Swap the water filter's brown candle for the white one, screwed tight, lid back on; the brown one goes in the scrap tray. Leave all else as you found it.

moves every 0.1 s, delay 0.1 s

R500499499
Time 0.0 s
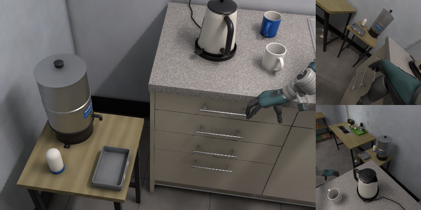C547 R601756475500600499402500520096t515488623i521606624m504606625r487607622l472604602e680662513

R500497499
R500492499e500491500
R500485498e500484500
R501478498e501477499
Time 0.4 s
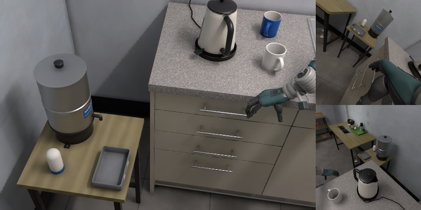C547 R601753475500600499402500520096t515488623i521606624m504606625r487607622l472604602e680659513

R501473498e502471497
R500474499e501472498
R500478499e500477499
R501480499e500479500
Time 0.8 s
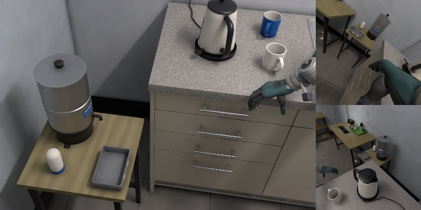C547 R601743475500600499402500520096t515488623i521606624m504606625r487607622l472604602e680648512

R500479499e500478500
R500478498e500477500
R500477498e501477499
R501479498e501478499
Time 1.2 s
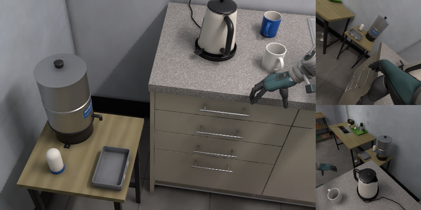C547 R601734475500600499402500520096t515488623i521606624m504606625r487607622l472604602e680639512

R501481499e500479500
R501484499e500484502
R500490499e500491502
hold
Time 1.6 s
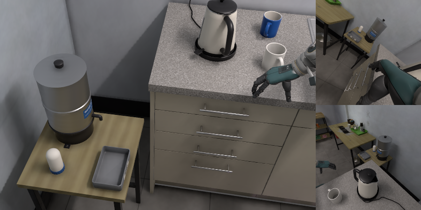C547 R601727475500600499402500520096t515488623i521606624m504606625r487607622l472604602e680633513

hold
hold
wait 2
B501500500
B505499500
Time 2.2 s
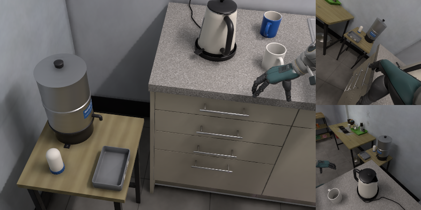C547 R601727475500600499402500520096t515488623i521606624m504606625r487607622l472604602e680633513

B512498501
B519497501
B525496501
B530494502
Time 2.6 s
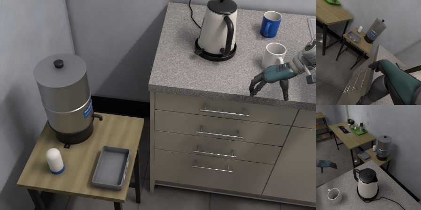C547 R596727476500600499402500520096t515488623i521606624m504606625r487607622l472604602e673633515

B535493502
B540493502
B545492502
B550491503
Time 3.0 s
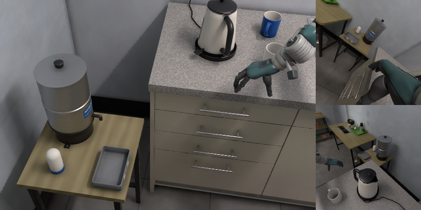C547 R581727482500600499402500520096t515488623i521606624m504606625r487607622l472604602e657633522

B553490503
R499500499 B556490503
B558490504
B561489504
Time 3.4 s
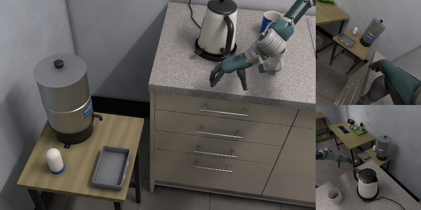C547 R559727490500600499402500519096t515488623i521606624m504606625r487607622l472604602e634633530

B562489504
B563489503
B563489503
B563489503
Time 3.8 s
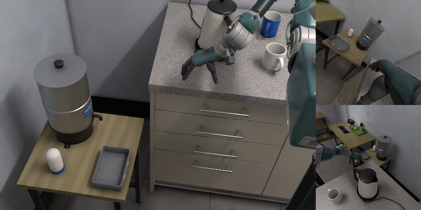C547 R530727499500600499402500518096t515488623i521606624m504606625r487607622l472604602e607633540

B562489504
B560489504
B557489503
B554490502
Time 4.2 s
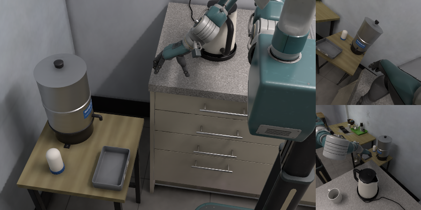C547 R507727507500600499401501517096t515488623i521606624m504606625r487607622l472604602e582633549

B551491502
B548492503
B543493503
B538493502
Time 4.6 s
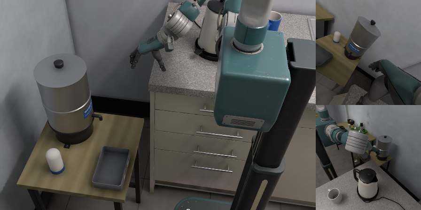C547 R486727513500600499401500516096t515488623i521606624m504606625r487607622l472604602e561633556

B533494502
B527495501
B521496501
B515497501
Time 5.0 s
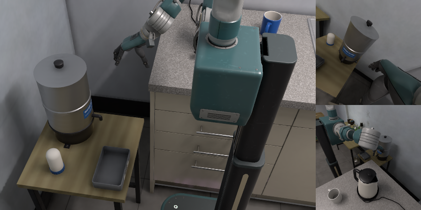C547 R473727518500600499401501516096t515488623i521606624m504606625r487607622l472604602e550633560

B509498501
hold
hold
hold
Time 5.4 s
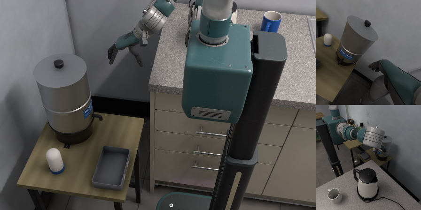C547 R470727518500600499401501515096t515488623i521606624m504606625r487607622l472604602e547633561

hold
Ri501500500r500487501l500497502
Ri502500500m501500500r500460494l502476507
Ri502500500m502500500r502440468l506444494
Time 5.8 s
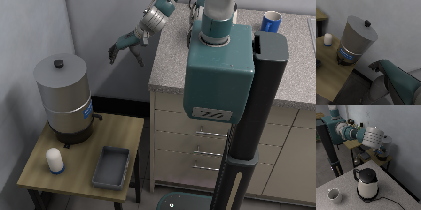C547 R470727518500600499401501515096t515488623i522605624m504606625r487597623l472602604e547633561

Rm502500500r503451451l507440465
Rr502478455l504465454
Rr501496477l501493468
Rl500501487
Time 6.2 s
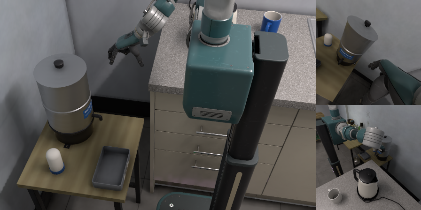C547 R470727518500600499401500515096t515488623i523606624m506606625r490540571l478537568e547633561

Rr500500498
Rr500500498l501500498
R500499499500501500500l501500498
R499499501500502500500
